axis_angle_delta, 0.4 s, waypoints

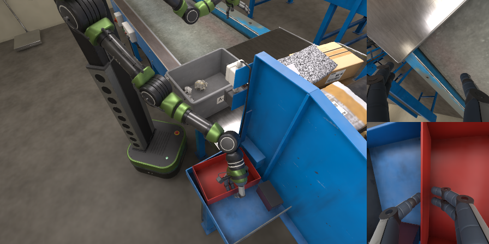R 708 -510 34, 0 -25 -97, -70 70 -18, 15, tips 0 -18 146, 12 15 146, -12 13 145. L 532 686 179, 33 34 -88, -94 6 -33, 126, tips 0 75 145, 12 -74 147, -12 -74 147. Camera 677 -814 888, -26 55 -79, 95 30 -10

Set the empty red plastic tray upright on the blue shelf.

right position: 0.0 0.0 1.5; gripper: 2.7; thumb: 0.0 -0.5 0.0; index: 0.0 0.7 0.1; middle: 0.0 0.8 0.1
left position: 0.0 0.0 0.0; rotation: 0.44 -0.89 -0.12 0.1
